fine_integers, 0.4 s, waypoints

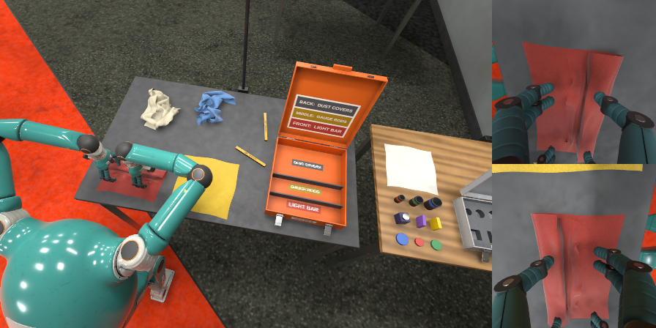R 429 -74 51, 0 -1 -100, -100 -2 0, 59, tips 0 -39 145, 12 37 147, -12 37 147. L 429 71 52, 0 -1 -100, 100 2 0, 60, tips 0 39 145, 12 -38 147, -12 -38 146. Base. Camera 38 -569 1124, 46 5 -89, 19 -98 5
42874,-7442,5143,22334,-21974,69,5937,0,-3910,14545,1151,3729,14688,-1152,3745,14693,42921,7091,5167,21980,22348,-102,5966,0,3910,14532,1151,-3777,14654,-1151,-3755,14633,0,0,0

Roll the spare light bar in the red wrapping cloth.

40972,-7529,5302,22334,-21976,70,3129,0,-2341,14554,1152,2171,14700,-1151,2187,14705,41016,7147,5276,22023,22382,-60,3196,0,2358,14542,1151,-2250,14664,-1152,-2229,14643,13,16,-1
